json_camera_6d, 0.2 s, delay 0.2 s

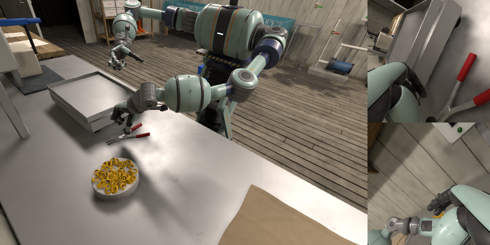R -216 -239 748, 72 60 -36, -66 42 -63, 92, tips 15 -7 124, 24 100 125, 6 100 125, -10 40 66. L -242 26 717, -42 85 33, 59 53 -60, 20, tips 17 -22 106, 17 -71 107, 6 -44 74, -10 -40 66. Camera 532, 8 -79 -61
{"right": {"position": [-0.216, -0.239, 0.748], "rotation": [0.227, -0.685, -0.692, -0.658, 0.416, -0.628], "gripper": 0.092, "thumb": [0.015, -0.007, 0.124], "index": [0.024, 0.100, 0.125], "middle": [0.006, 0.100, 0.125], "ring": [-0.010, 0.040, 0.066]}, "left": {"position": [-0.242, 0.026, 0.717], "rotation": [0.685, 0.060, 0.726, 0.594, 0.530, -0.605], "gripper": 0.020, "thumb": [0.017, -0.022, 0.106], "index": [0.017, -0.071, 0.107], "middle": [0.006, -0.044, 0.074], "ring": [-0.010, -0.040, 0.066]}}

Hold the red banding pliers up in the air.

{"right": {"position": [-0.216, -0.239, 0.748], "rotation": [0.227, -0.685, -0.692, -0.658, 0.416, -0.627], "gripper": 0.092, "thumb": [0.015, -0.007, 0.124], "index": [0.024, 0.100, 0.125], "middle": [0.006, 0.101, 0.126], "ring": [-0.011, 0.040, 0.066]}, "left": {"position": [-0.252, 0.053, 0.744], "rotation": [0.685, 0.060, 0.726, 0.595, 0.529, -0.605], "gripper": 0.020, "thumb": [0.017, -0.022, 0.106], "index": [0.017, -0.071, 0.108], "middle": [0.006, -0.044, 0.074], "ring": [-0.010, -0.040, 0.065]}}
